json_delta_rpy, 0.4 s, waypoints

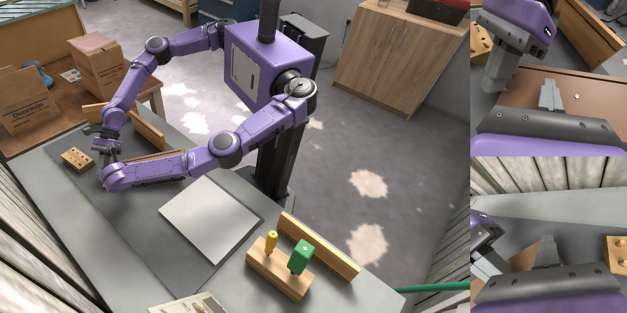R 704 -5 824, 51 61 -60, 68 -72 -16, 0. L 613 13 823, -20 -74 -64, -96 26 -1, 0. Base. Camera 614 773 1624, -35 -58 -74, -87 48 4

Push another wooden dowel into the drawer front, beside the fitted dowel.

{"right": {"position": {"x": -2.6, "y": 1.5, "z": -20.9}, "rotation": {"roll": -1.0, "pitch": 1.5, "yaw": 0.2}}, "left": {"position": {"x": 1.0, "y": -0.4, "z": -4.2}, "rotation": {"roll": 0.2, "pitch": 0.4, "yaw": -0.1}}}
